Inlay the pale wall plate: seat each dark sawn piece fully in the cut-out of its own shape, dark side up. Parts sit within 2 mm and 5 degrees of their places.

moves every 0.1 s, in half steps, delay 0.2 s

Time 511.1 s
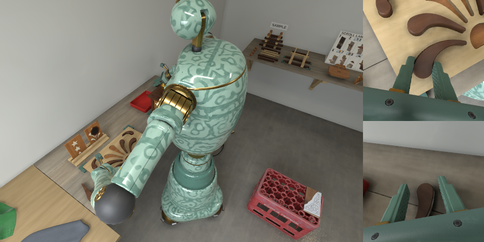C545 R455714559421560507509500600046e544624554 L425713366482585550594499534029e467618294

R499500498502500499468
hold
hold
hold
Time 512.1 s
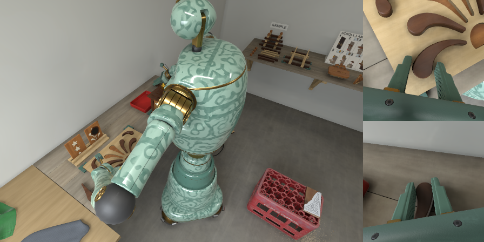C545 R455712559421561507509500600025e544624554 L425713366482585549594500534039e467618294

R437444457500494500500 L499486498
R428448443500492500500 L499480498
R427454433500492500500e437476504 L499470496
R430458425500492500500e430476500 L499460492503500501500
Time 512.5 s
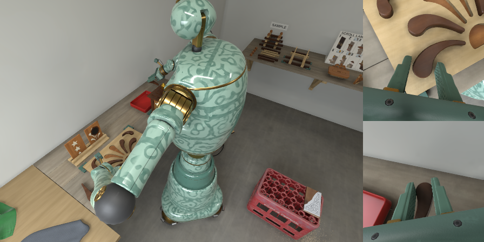C545 R444701551420560505506500600025e541619556 L425711366482585549594500534038e467617293

R434462420500492500500 L497446475504498505500
R441468415500492500500 L495436457505494509540
R449474414500492500500 L493438441506492511540
R456476414498492501500 L490444427507492512540e545432490
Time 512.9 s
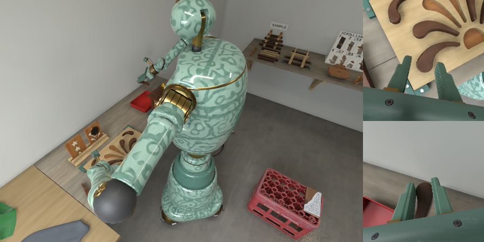C545 R429693535420560500500500600025e527615556 L425702362480584551594501535038e469610292

R464480419498492501500 L486458422507494512522e557462488
R472482423501492502500 L481470426510496511500e560488484
R475484426501492502500 L483476430512498509500
R476484417500492500500 L474482424517502506500
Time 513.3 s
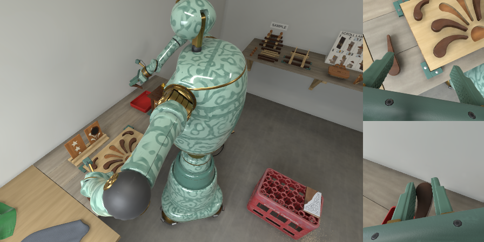C545 R421689518420560495494501600025e514613553 L422692347470579553591507540090e478596289

R475486403500492500500 L467488414523506504500
R476486394500490500500 L458490420526510501500
R481488390500490500500e431502462 L456494431525512497500
R486490392500490500500e430502455 L461496451518510498500
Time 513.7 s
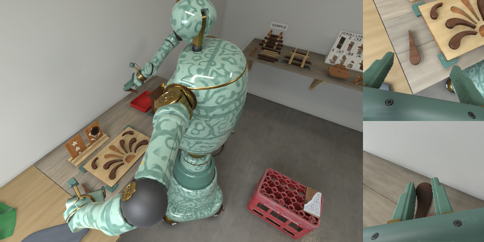C545 R415686499421560490488500599025e503613548 L416688330469570564592505539090e487600287

R488492392498490501500 L469496469510506498500
R492492390498490501500 L484496485504504501500
R496496389500490500500
R497498388500490500500 L500500500
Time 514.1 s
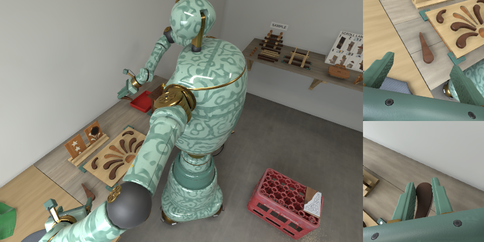C545 R412684476422560484481501598025e489614539 L408687321474562574594499534090e478606288

R500500389500492500500
R502502389500492500500
R503502390500490500500
R503506390500490500500e456516420
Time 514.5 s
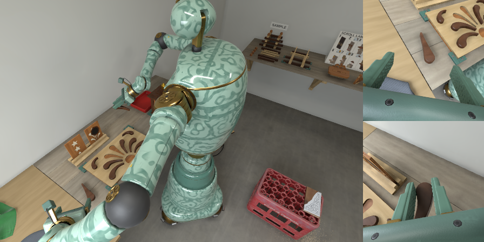C545 R411684452423560480474500597025e476617527 L408687321475562574594499533090e477606289

R503508390500492500500e461516416
R503514390500492500500e468522414
R503518392500490500500
R503522392500490500500
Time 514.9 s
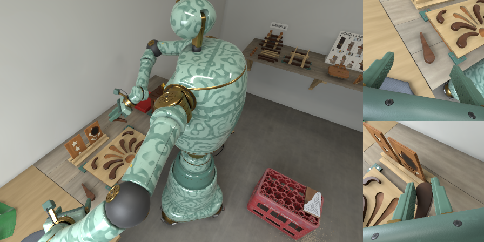C545 R412686429425561475468500595025e467621510 L408687321474562574594499533090e477606289

R500528396500492500500
R498538401500492500500
R495550406500492500500
R493558424500494500500e515552424
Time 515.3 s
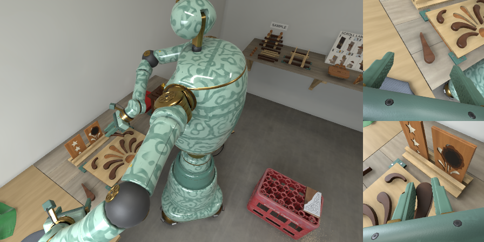C545 R412691407427561470463500593025e463627490 L408688321474562574594499533090e477606289

R493562447500496500500e527566445
R496556472e531564469
R499544492500498500500e524544485
R500526500
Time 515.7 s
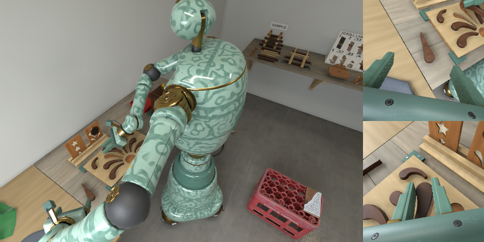C545 R410704392428561468459500591025e466638474 L408688320475562574594499533090e477606289

hold
hold
hold
hold
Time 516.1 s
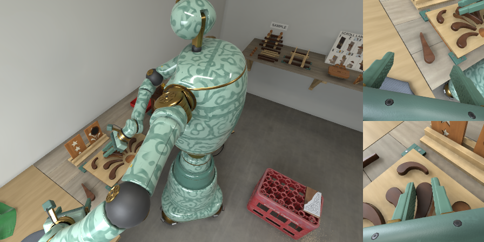C545 R410708391428561467459500591025e469644471 L408687321474562574594499533090e477606289

R501504504498504501500
R500508506498506501500
R500512506
R501512502
R499514498500498500500
R497514497500494500500
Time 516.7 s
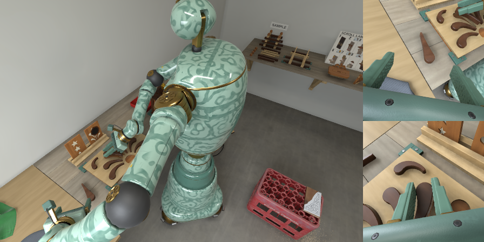C545 R410710392427561469461500592025e470645471 L408687321474562574594499533090e477606289

R497514499
R501514502e510514498
hold
R503504501500502500500
